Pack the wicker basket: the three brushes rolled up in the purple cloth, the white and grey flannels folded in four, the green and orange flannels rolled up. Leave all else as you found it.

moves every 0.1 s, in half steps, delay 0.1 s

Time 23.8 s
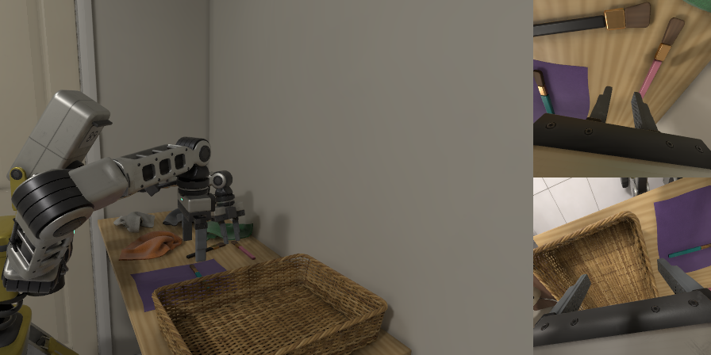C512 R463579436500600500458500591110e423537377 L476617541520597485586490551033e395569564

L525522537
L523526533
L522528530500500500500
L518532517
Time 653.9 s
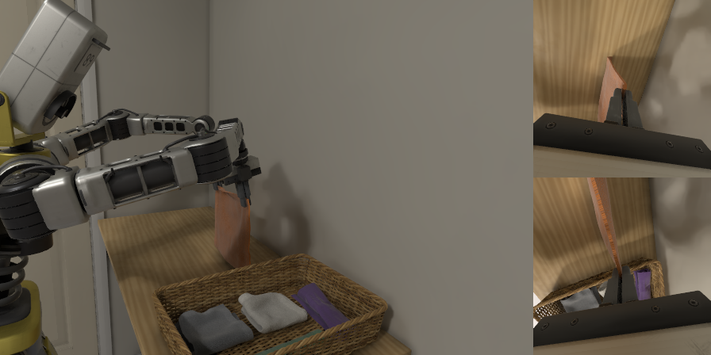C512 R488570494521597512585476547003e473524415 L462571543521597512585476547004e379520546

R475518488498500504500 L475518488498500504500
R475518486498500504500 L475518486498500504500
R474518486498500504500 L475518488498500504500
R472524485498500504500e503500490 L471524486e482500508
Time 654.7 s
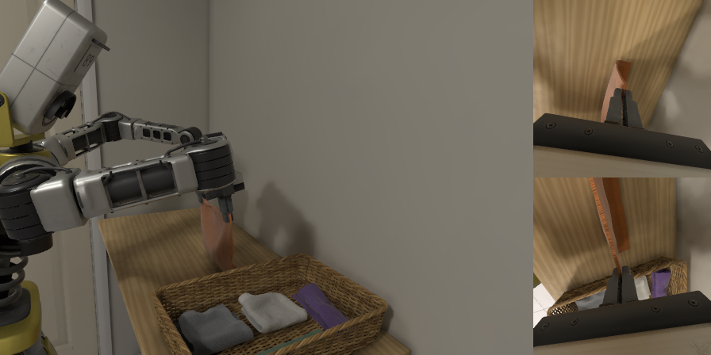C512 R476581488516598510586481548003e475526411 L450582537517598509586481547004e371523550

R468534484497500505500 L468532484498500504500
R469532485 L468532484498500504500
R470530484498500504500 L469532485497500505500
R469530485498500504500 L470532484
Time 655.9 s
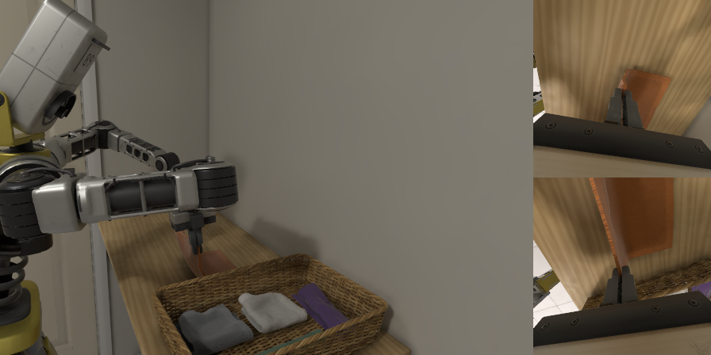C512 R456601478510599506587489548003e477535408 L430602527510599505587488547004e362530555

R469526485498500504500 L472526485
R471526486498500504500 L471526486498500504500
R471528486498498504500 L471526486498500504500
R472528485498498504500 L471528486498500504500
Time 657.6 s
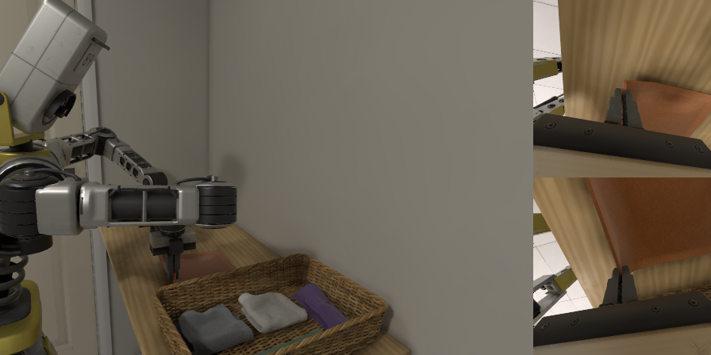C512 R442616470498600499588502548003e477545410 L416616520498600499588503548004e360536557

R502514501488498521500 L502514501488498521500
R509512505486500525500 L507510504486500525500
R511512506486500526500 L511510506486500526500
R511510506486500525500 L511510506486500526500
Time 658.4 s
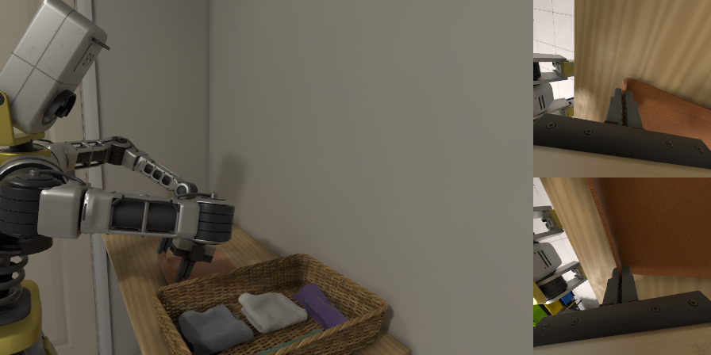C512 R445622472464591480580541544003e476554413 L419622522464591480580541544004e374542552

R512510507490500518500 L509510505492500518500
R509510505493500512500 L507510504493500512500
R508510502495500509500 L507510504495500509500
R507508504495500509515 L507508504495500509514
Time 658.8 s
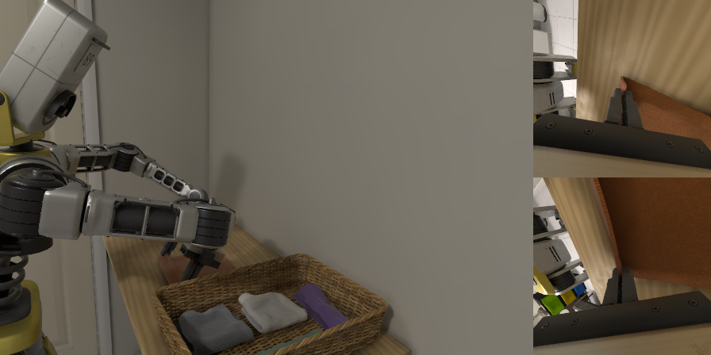C512 R448624473454585475574553541003e473558417 L421624523454585475574553542004e381547548

hold
L500500500
R500498500501500498500 L500496500501500498500e499492502
R502498501502500496500 L502496501502500496500e499488502
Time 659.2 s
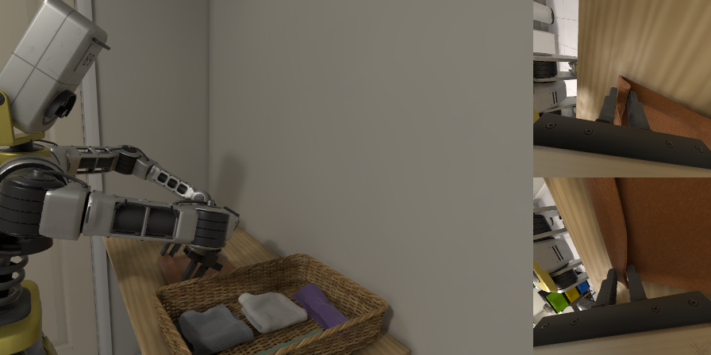C512 R449625474451583473573556541018e472559419 L422625523451583473572556541018e384549547

R510496503503500495500 L511498506503500495500
R517494507503500495500 L519496511504500493500
R522496510504500493503 L524496511504500493500
R521496512504500493500 L524494511504500493500
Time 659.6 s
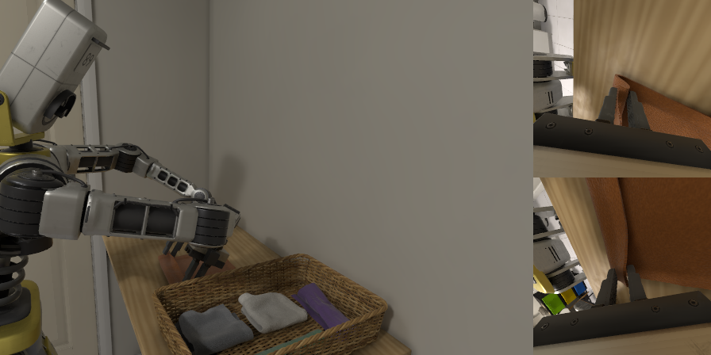C512 R451624475454585475574552542019e473558419 L424624525455586475575552542018e384547547

R519496511504500493497 L524496511504500493500
R519494511504500493509 L521494512504500493512
R514488508507500488500 L514490508507500488500
R505484503510500482500 L505484503510500482500
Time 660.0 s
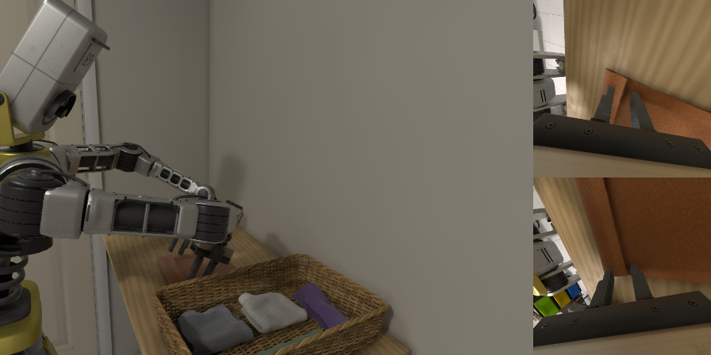C512 R455623477459589478577546543030e473556420 L429622527459589478577546543030e385547546

R500480500512500479500 L502480501511500481500
R500482500512500479500 L501482498512500479500e471468516
R490490501511500476500 L494492490513500477500
R476500503512500475500e506476489 L486500481514500475500
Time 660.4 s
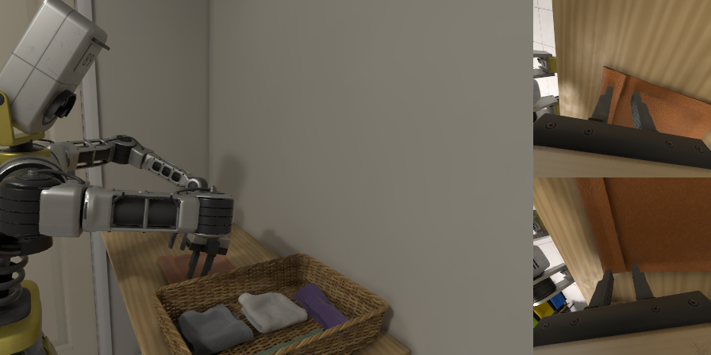C512 R456619478474596486583530547030e475551416 L430619527474595486583530547030e380541549

R468502505514500474500e504476493 L482502474514500474500
R469504503514500474500e502478501 L483502472514500474500
R469504503514500475500e500482504 L483504472514500475500
R469504503514500475500 L482504474514500475500
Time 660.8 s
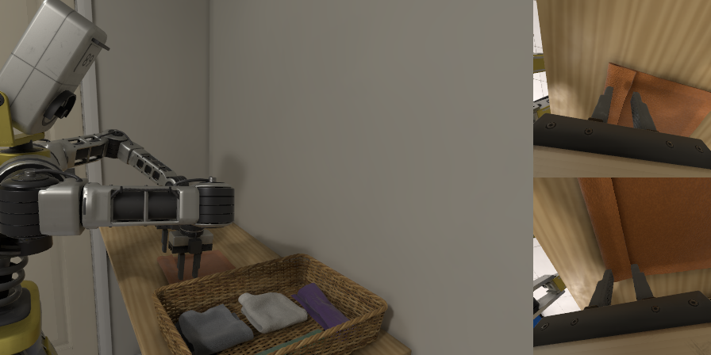C512 R449620478494600496587507549030e476546415 L426620521493600497587508549030e372537553

R470502504514500474500 L484502475514500474500
R470504504514500475500 L485504473514500475500
R482502504509500487500 L491502484508500486500
hold
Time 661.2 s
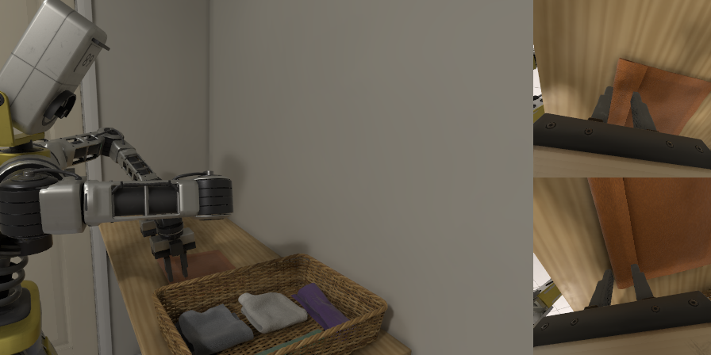C512 R442620479512599506586487549030e475544418 L423620516511599507587487548030e367536555

R501500498
hold
R498502499 L500502500500500500497
R496518498497502501500 L498516499497502501500
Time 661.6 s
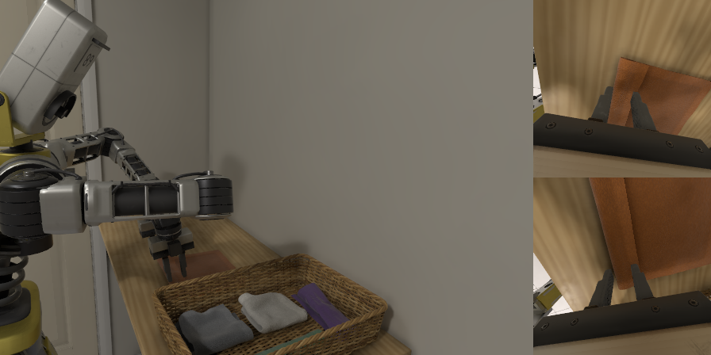C512 R442620479512599507586486548030e475544418 L423620516512599507587486548030e367536555

R495532497496504503500 L498532499496504503500
R496528498 L499530502
R500520500500502500500 L500520500
R500516500 L500514500
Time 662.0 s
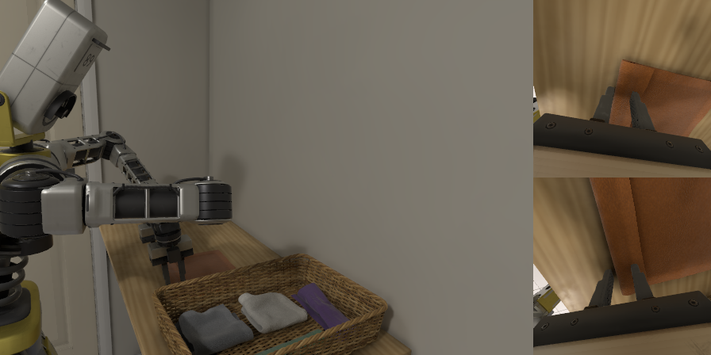C512 R442625479511599505588488547030e474547419 L422625516511599505587488547027e367539555

R500514500 L500514500
hold
L500502500
R500500500
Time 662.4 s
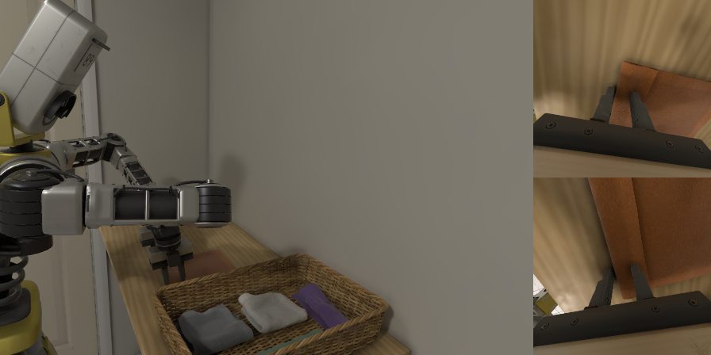C512 R442628479511599505588488547030e474548420 L422628515511599506588488547027e368540555

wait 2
R502502501 L502502501
R502504501
R502506501
R500506500502498501492 L500502500500500500495
L498502499
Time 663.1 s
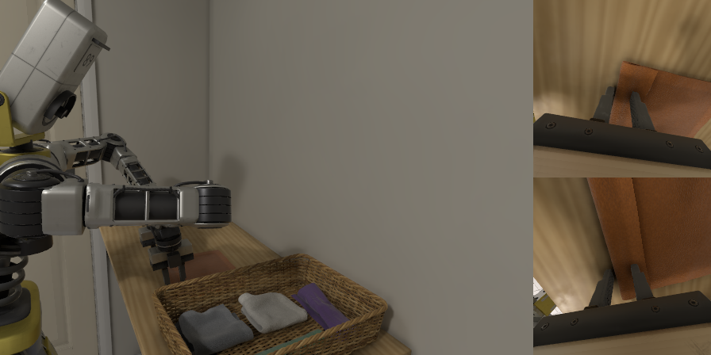C512 R442629479511599505588488547030e474549420 L423628516511599505587488547027e368540555

R498502499500500500490 L498500499500500500493
R496502498500500500490 L496500498
R499504497500500500496 L498502499500500500492
R499504497 L498502499500500500492
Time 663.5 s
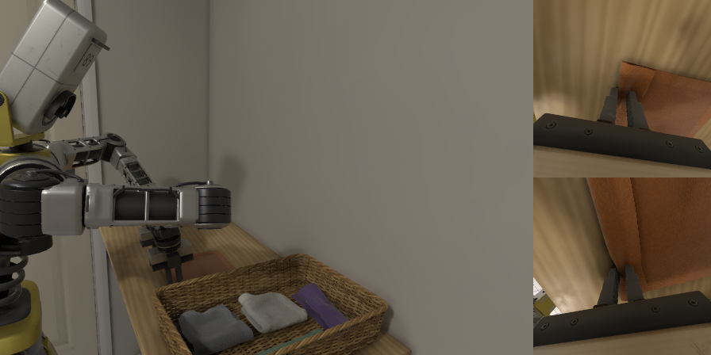C512 R441629479511599506587487547013e474549419 L422628515511599505587488547016e368540555

R497506496497500501495 L498502499
R497506496497500501495
hold
R499506497 L500504500
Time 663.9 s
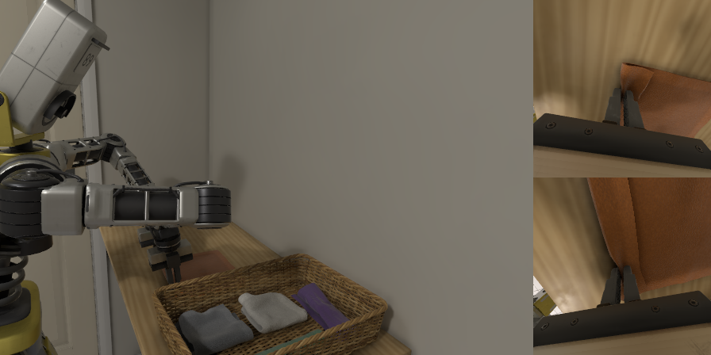C512 R441628479511599506587487547007e474549420 L422628515511599506587488547007e368540555

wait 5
R497506496
L500504500
hold
hold
hold
hold
L500502500
R499508497
hold
R499506497
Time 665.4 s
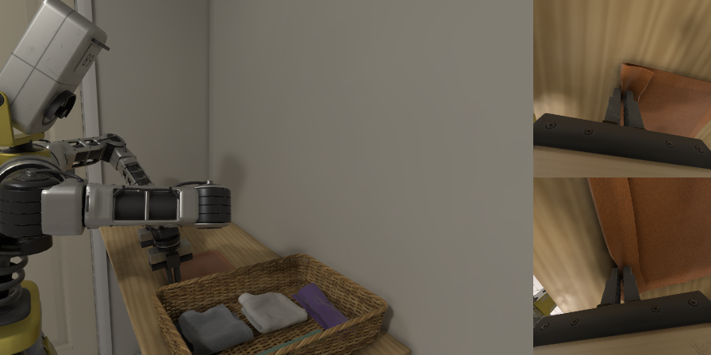C512 R441628479511599506587487547007e474549420 L422628515511599506587488547007e368541555

L500504500
hold
hold
hold
hold
hold
hold
R499508497
hold
hold
R499506497
hold
hold
hold
hold
R499508497
hold
hold
R499506497
hold
hold
hold
hold
R499508497
L500502500
hold
R499506497 L500504500
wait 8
L500502500
hold
hold
R500500500500500500500
hold
R500504500500500500490
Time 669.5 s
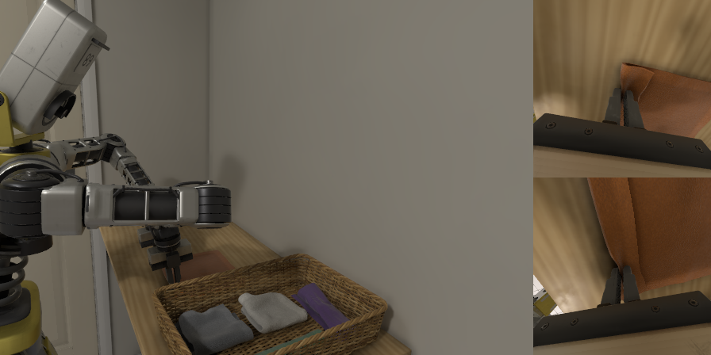C512 R441628479511599506587487547006e474549420 L422628515511599506587488547007e368541555

hold
R500500500
hold
hold
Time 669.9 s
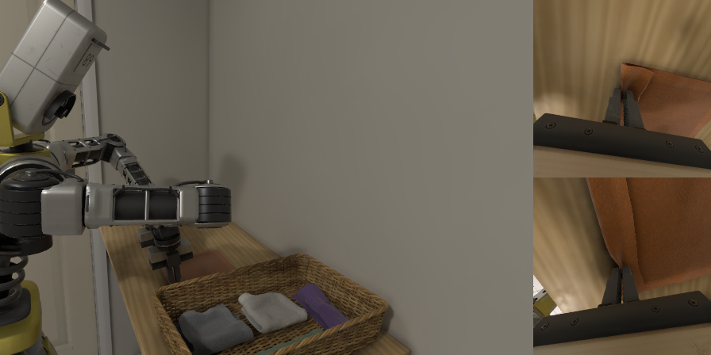C512 R441627479511599507587487547005e474549420 L422628515511599506587488547007e368541555

hold
R500500500
hold
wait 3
R500502500500500500508 L500502500500500500497
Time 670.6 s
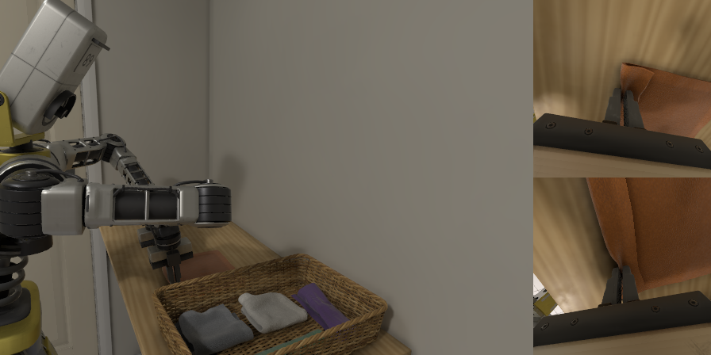C512 R441627479511599506587487547005e474548420 L422628515511599506587488547007e368541555

hold
hold
hold
R500502500500500500490
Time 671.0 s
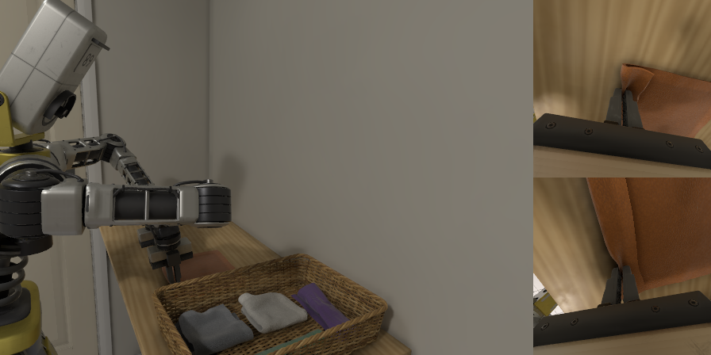C512 R441627479511599507587487547005e474548420 L422628515511599506587488547005e368541555

hold
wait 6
R497508494 L496502500
R491514488497500501500 L492500498
R487512486 L490498497
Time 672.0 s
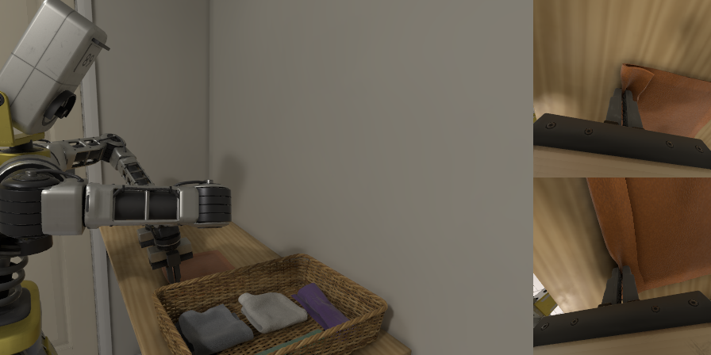C512 R441628479511599507587487547005e474549419 L422628515511599506587487547005e368541555

R487512486496502503500 L490496497
R481510485 L483498493501500503500
R474510481496500503500 L476498489
R469510481 L475500488
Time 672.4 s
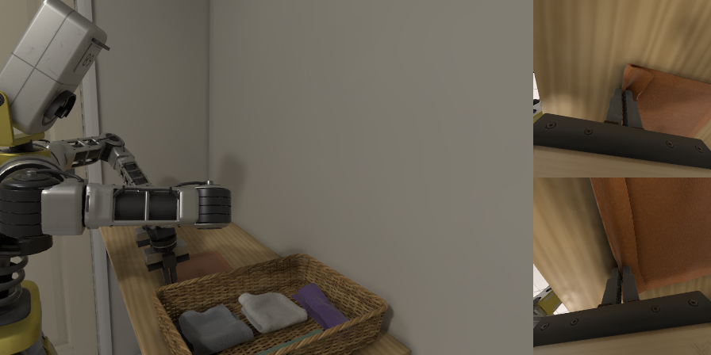C512 R439628477511599506588487546005e474549420 L419628514511599506588488547004e366540555

R469510481495500504500 L475500488
R471510482 L473500487499500502500
R471508482 L473500487
R468508483 L473500487499500502500
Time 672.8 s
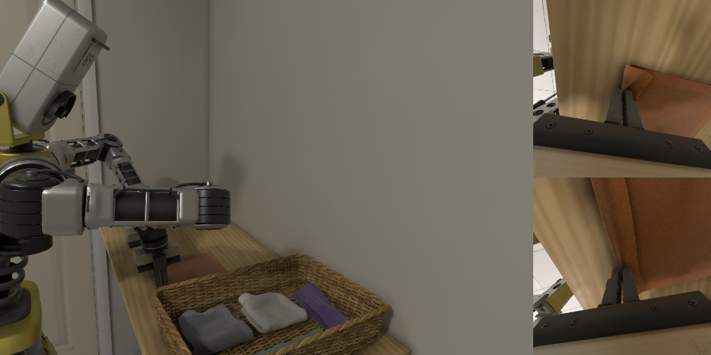C512 R433628474510599505588488547005e473550420 L413627511510599506588488547004e364541556

R470508484497500505500 L474500490498500504500
R483502489492500514500 L485494494495500513500
R497496494486500522500 L498488499490500522500
R503492499486500526500 L507486504486500525500
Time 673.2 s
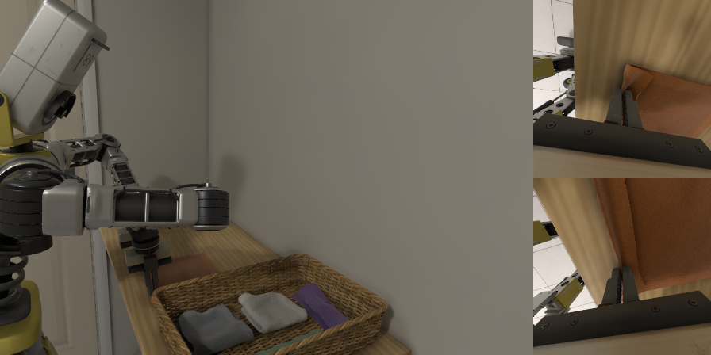C512 R428627471506600503588493547005e473551421 L408627509506600503588493547004e363541556

R504488502486500525500 L505484503486500525500
R504484500486500525500 L505484503489500524500e523488492
R506484501486500525500 L505484503488500525500e525492491
R508486502486500526500 L505486503486500525500e523498492
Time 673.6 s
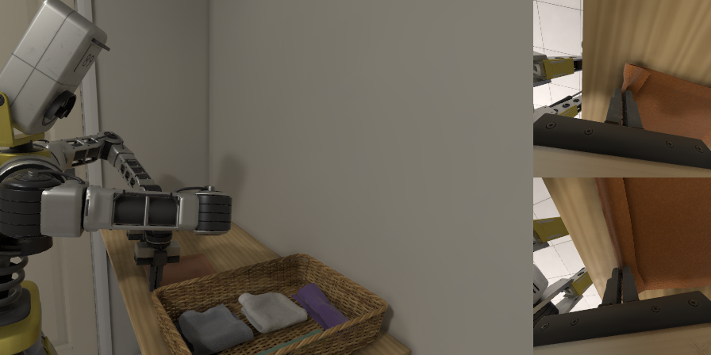C512 R428625471488599493587514547004e474552418 L409624509488599494587514547004e366539555

R508490502486500526500 L507488504486500525500
R505490503486500525500 L506490506488500525500
R508490502486500525500 L507490504487500527500
R508490502486500526500 L507490504486500526500
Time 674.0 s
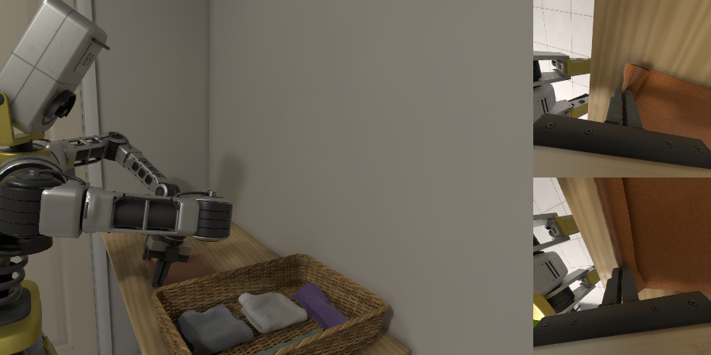C512 R430622472469594483583535544004e474554417 L411621510470594484583534544004e372539553

R508490502486500526500 L507490504486500525500
R507490504486500525500 L506490506488500525500
R507492504486500525500 L507490504488500525500
R510492503486500526500 L509494505487500527500
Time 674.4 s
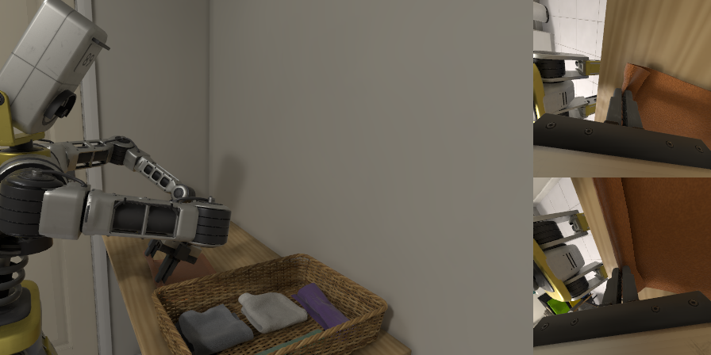C512 R431620473452584474574555539004e473558418 L412618511452584474574554540004e378542550

R511494504485500528500 L511496506485500528500
R511498504485500528500 L511498506485500528500
R511500506486500526500 L512500507487500527500
R514506508490500518500 L514506508492500518500
